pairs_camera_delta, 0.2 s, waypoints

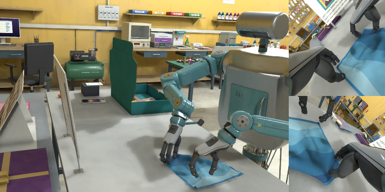R 108 254 1168, -5 96 27, -57 19 -80, 41, tips 15 19 125, 21 75 125, 4 75 125. L 207 266 1007, -5 96 27, 98 0 18, 42, tips 15 -19 124, 21 -75 126, 4 -75 125. Base. Camera 568, 5 -96 -27

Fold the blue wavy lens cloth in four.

R: position x=+0 y=+2 z=+1 rotation rx=+0.0 ry=+0.0 rz=+0.1 grip=+1 thumb thumb_x=+0 thumb_y=-1 thumb_z=-1 index index_x=+0 index_y=-1 index_z=+0 middle middle_x=+1 middle_y=+0 middle_z=+0 | L: position x=-2 y=-1 z=+2 grip=+1 thumb thumb_x=+0 thumb_y=+0 thumb_z=+0 index index_x=+0 index_y=+0 index_z=+0 middle middle_x=+0 middle_y=+0 middle_z=+0
